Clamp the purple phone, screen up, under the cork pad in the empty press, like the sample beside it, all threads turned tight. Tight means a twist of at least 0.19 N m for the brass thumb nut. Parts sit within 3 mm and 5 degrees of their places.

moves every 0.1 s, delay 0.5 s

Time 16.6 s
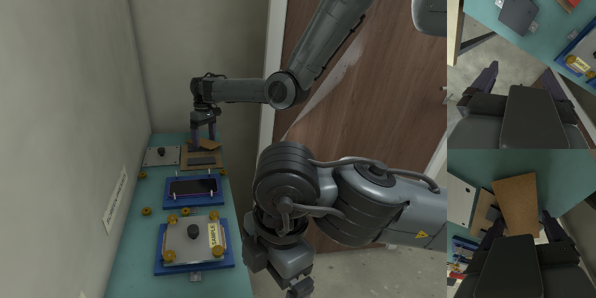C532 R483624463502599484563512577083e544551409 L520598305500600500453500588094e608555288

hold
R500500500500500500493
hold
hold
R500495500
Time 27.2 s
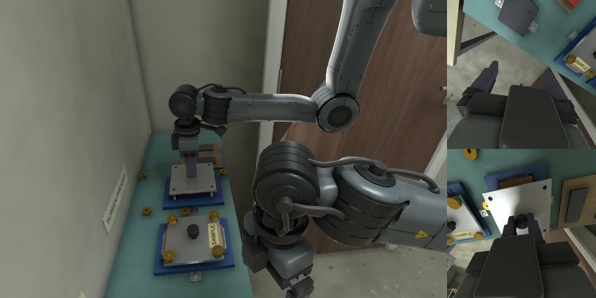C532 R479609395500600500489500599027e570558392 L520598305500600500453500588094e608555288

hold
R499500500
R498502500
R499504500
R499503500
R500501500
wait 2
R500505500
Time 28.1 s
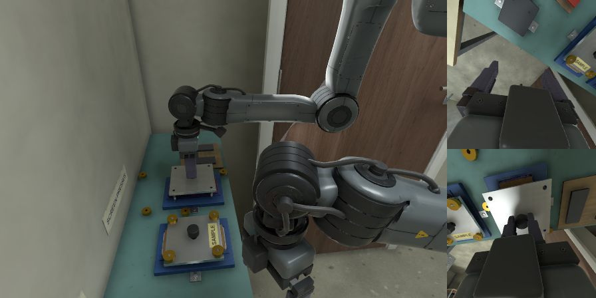C532 R479610395500600500489500599027e569558392 L520598305500600500453500588094e608555288

R500510500
R500510500
R500507500
hold
hold
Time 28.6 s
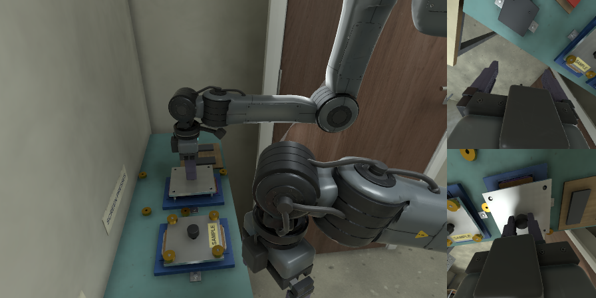C532 R479611395500600500489500599027e569558392 L520598305500600500453500588094e608555288

hold
R499500501500500500515
hold
hold
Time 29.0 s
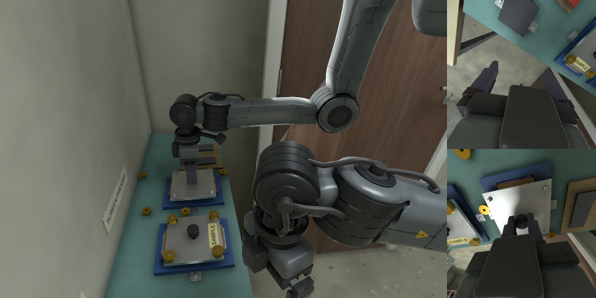C532 R479616395500600500489500599027e569558392 L520598305500600500453500588094e608555288

hold
hold
hold
hold
hold
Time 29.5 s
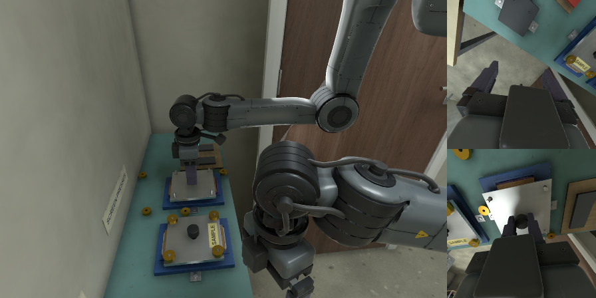C532 R479616395500600500489500599038e569558392 L520598305500600500453500588094e608555288

R500494500
R499488499500500500503
R492483494
R484481487
R473488479
R464496473
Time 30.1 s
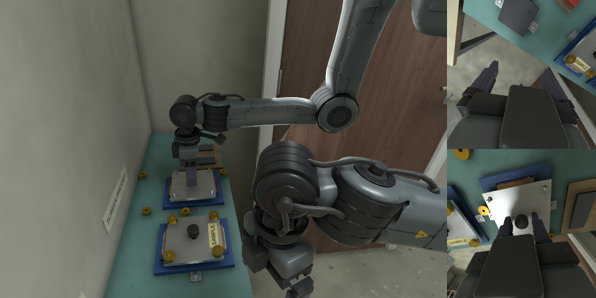C532 R479615395500600500489500599042e569558392 L520598305500600500453500588094e608555288

R460499470
R461500470
R465504473
R471509478
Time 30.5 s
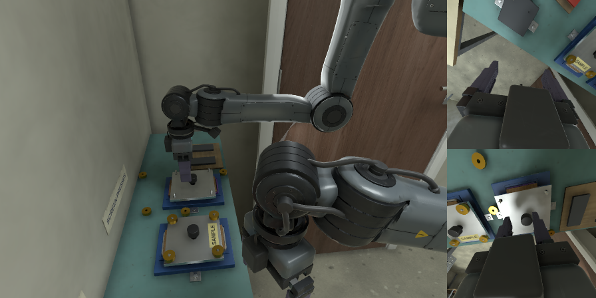C532 R472608390500600500489500599045e562558392 L520598305500600500453500588094e608555288

R483518486
R493524494
R499522499
R501515500
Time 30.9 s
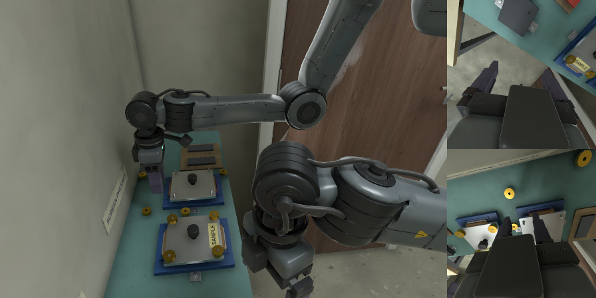C532 R455609377501600501489499599045e544553388 L520598305500600500453500588094e608555288

R500507500
R500503500
hold
hold
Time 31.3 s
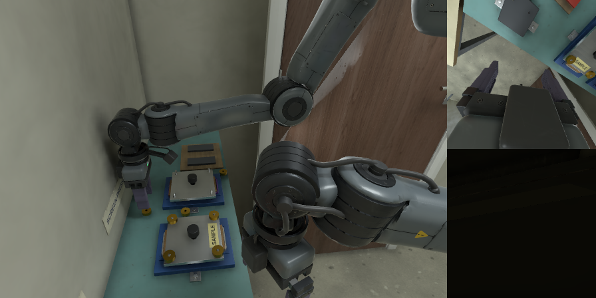C532 R450617373501600501489500599045e539551386 L520598305500600500453500588094e608555288

hold
hold
hold
R501500500
